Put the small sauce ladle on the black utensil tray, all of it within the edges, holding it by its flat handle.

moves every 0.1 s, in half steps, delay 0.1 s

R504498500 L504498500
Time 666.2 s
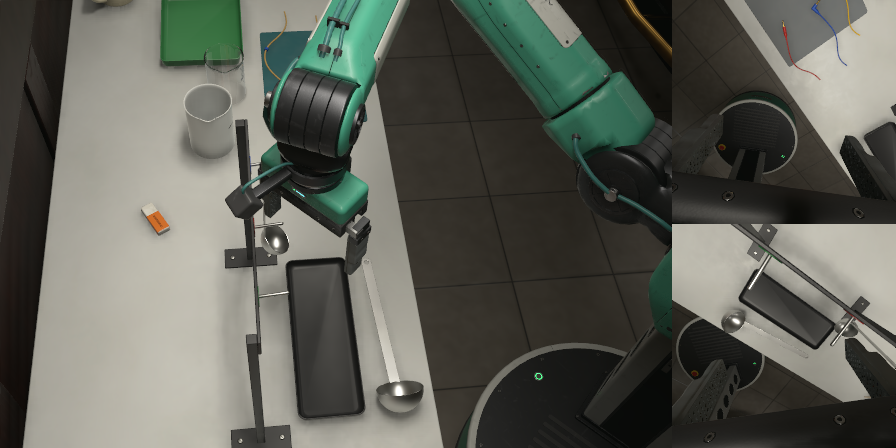C557 R504691371500600501423499563110e539642457 L555693276500600501423500564110e638665243

R504498504500502502500
R508500506498504504495
R512500514494508510500
R516502524492514516491
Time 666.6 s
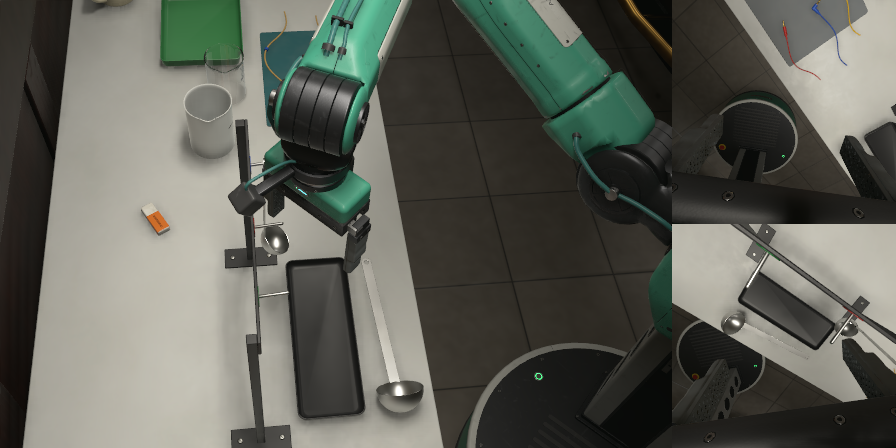C557 R505691372498600500424498565105e540642458 L555693276501600501423500564110e638665243

R518504532490520520500
R520506536488522522488
R518506538486524524500
R514506540486524526489
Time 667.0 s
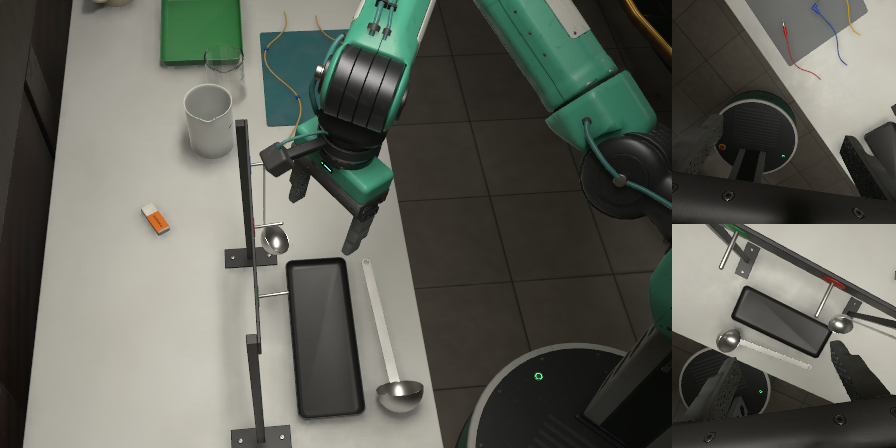C557 R508693379482598493435494576084e548646468 L555693276501600501423500564110e638665243

R508508542488524524500
R504508544488524524494
R500508544486524524500
R496508546486524524500
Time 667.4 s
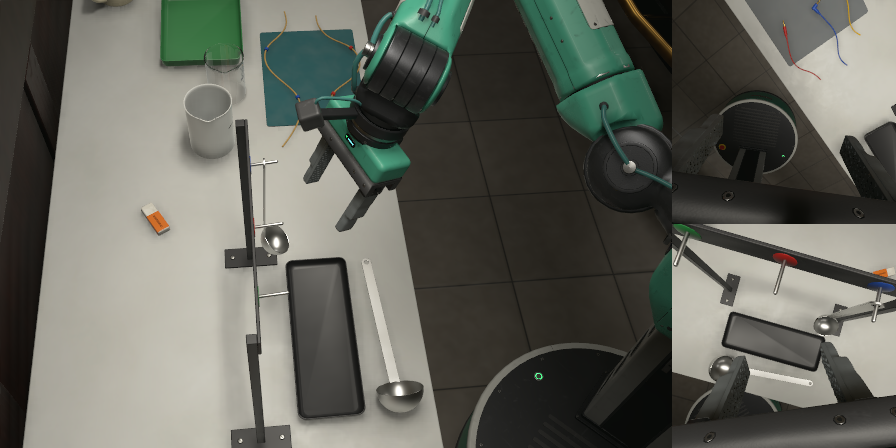C557 R508695388462592488451491587067e564646478 L555693276501600501423500564110e638665243

R490508546488524524500
R486508544488524524500
R482508542488524524500
R478508542488524524500e536526522
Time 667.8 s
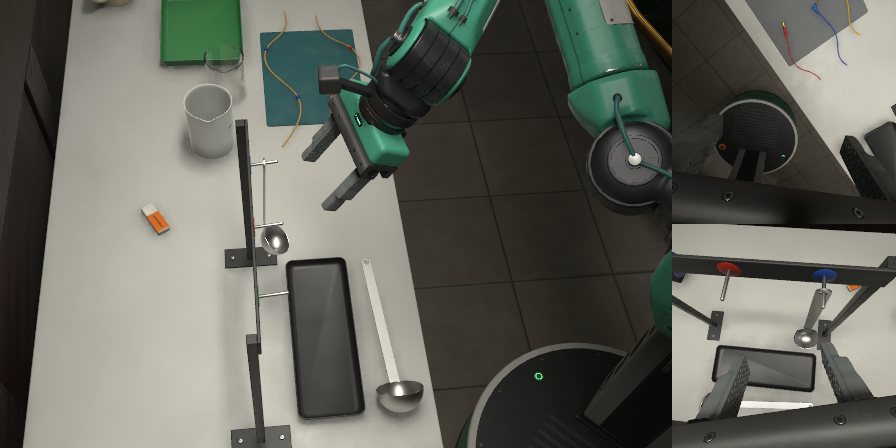C557 R505698397445582488469494595067e580647485 L555693276501600501423500564110e638665244

R478508538488522524500e518550524
R478508534488520522500e510550520
R482504526492516516500
R488500516494512512500
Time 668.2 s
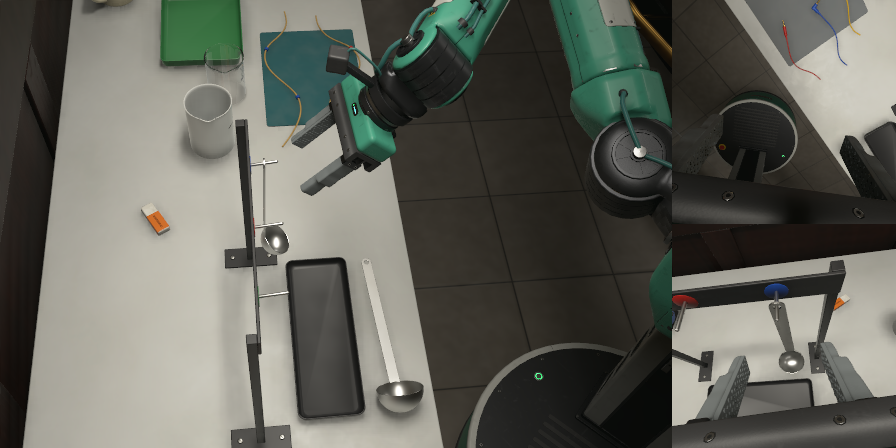C557 R499700405430571490485499599067e586655489 L555693276501600501423500564110e638665244

R496500508
hold
hold
hold
hold
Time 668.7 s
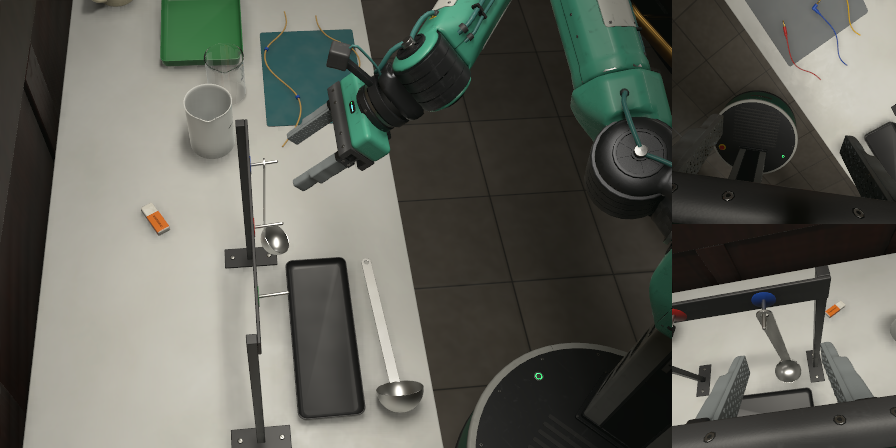C557 R498700407427568492489500599067e587657490 L555693276501600501423500564110e638665243

R504496500
R506494500
hold
hold
hold
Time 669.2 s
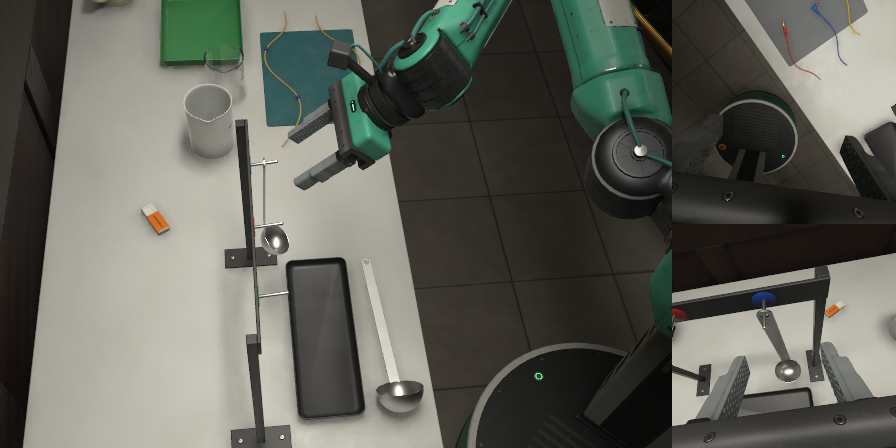C557 R498700407427568492489500599067e587657490 L555693276501600501423500564110e638665243

R500510498
R496524494500500502495
R490544490
R484558486500500502492
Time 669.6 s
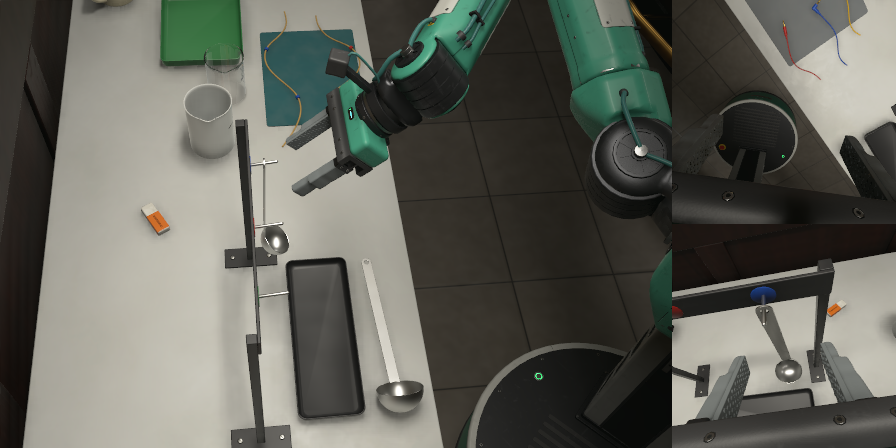C557 R498703406427568492489500599067e586657490 L555693276500600501423500564110e638665243

R478562486500502502500
R476554490500502502500
R478540494500500502500
R482524496
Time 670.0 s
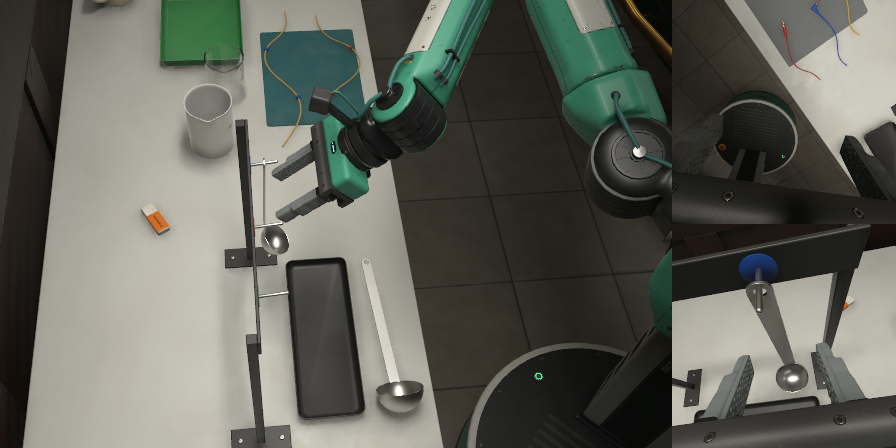C557 R492716404426567492490500599059e576660488 L555693276501600501423500564110e638665244

R488514498
R490510498
hold
hold
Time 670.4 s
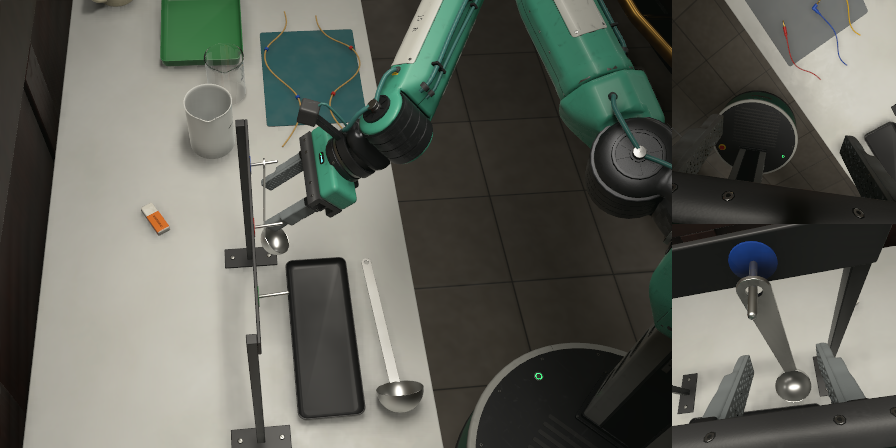C557 R488720403426567492490500599059e571662487 L555693276500600501423500564110e638665243

hold
R504498500500500500460
R502498500500500500460
R502498500500500500460
R502498500500500500462
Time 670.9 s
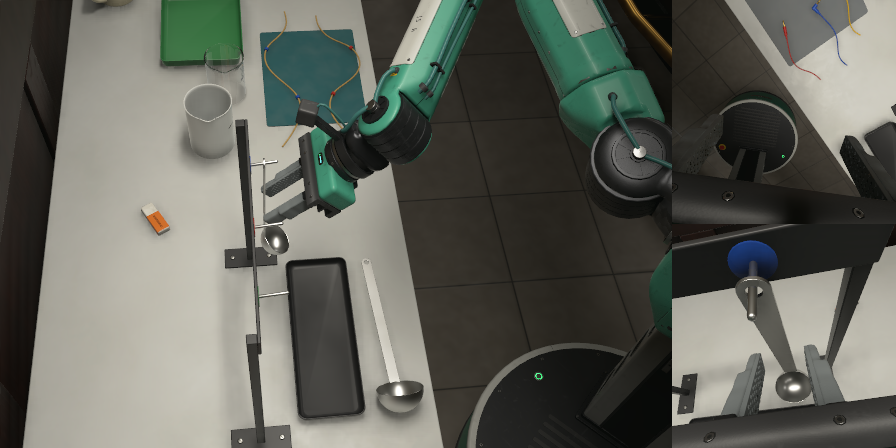C557 R488720403426567492490500599027e571662487 L555693276501600501423500564110e638665243

hold
hold
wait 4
R512494502
R522490502
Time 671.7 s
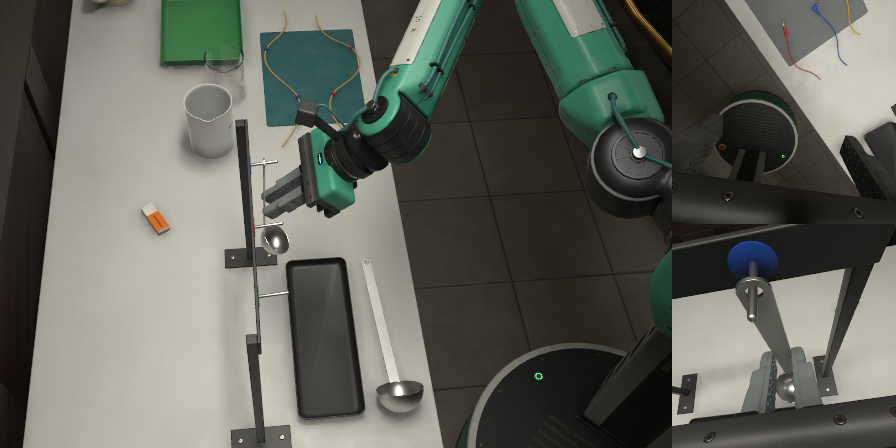C557 R488720403426567492490500599015e571662487 L555693276501600501423500564110e638665243

R532490504500500496500
R540490504500500488500e520492504
R550492504500502480500
R556496502498506474500
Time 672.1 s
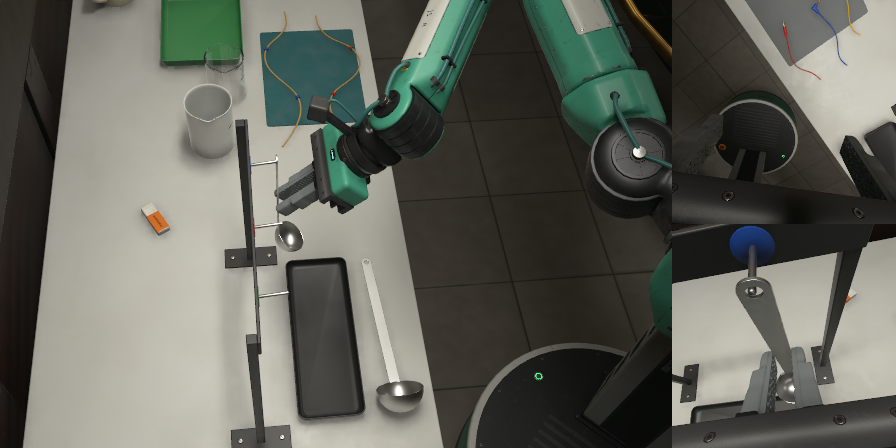C557 R494719404429570492490500599015e575660488 L555693276501600501423500564110e638665243

R554508496494512472500
R548520492490518472500
R536530486488522474500
R526536482486524476500
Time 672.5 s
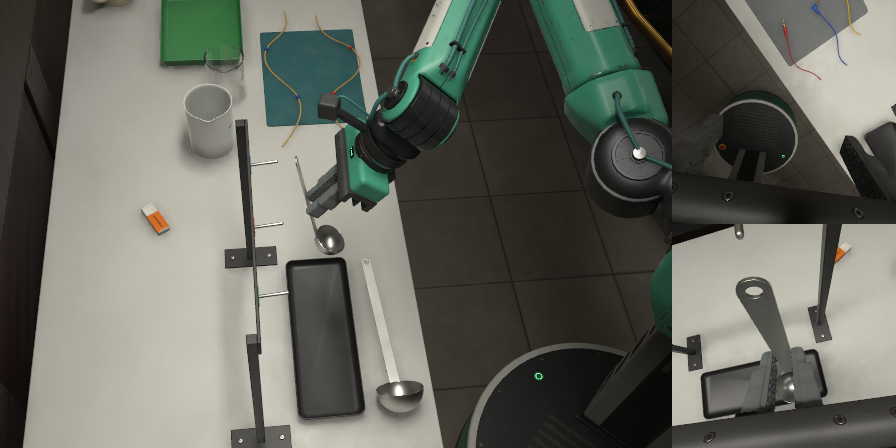C557 R505721403443582494499506600015e576658488 L555693276500600501423500564110e638665243

R520538480484526476500
R520538480482526478500
R518538480482526480500
R516538480482526482500
